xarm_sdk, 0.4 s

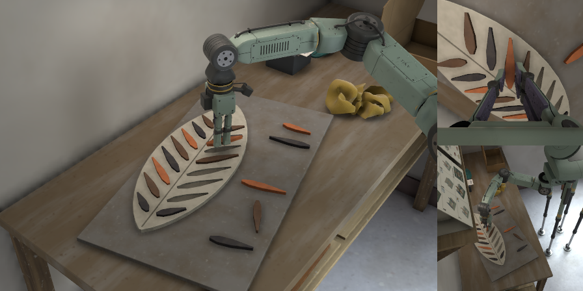R 754 196 69, -1 0 -100, -89 47 1, 18. Base. Camera -6 1050 917, 53 -59 -61, -74 -67 1
arm.set_servo_cartesian([753.6, 196.2, 69.0, 179.6, -0.1, -117.7])
arm.set_gripper_position(131)
base.move(0.0, 0.0, 0.0)

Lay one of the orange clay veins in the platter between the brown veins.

arm.set_servo_cartesian([757.5, 199.8, 56.9, 180.0, -0.3, -121.8])
arm.set_gripper_position(96)
base.move(0.0, -0.1, 0.0)
